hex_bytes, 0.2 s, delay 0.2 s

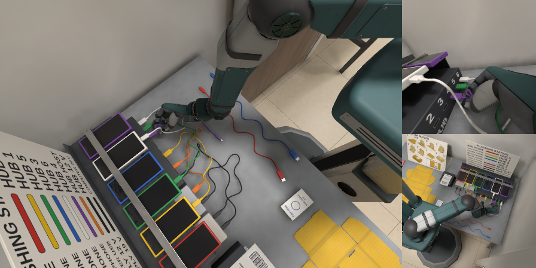R -182 685 246, -63 56 -54, -61 7 79, 5, tips 15 32 124, 16 61 126, 6 44 74. Base. Camera 719, -5 95 31, 100 5 0

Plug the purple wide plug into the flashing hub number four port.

800800800800800800FFF7FB80C7FB8027F17FA8018017F4800800800
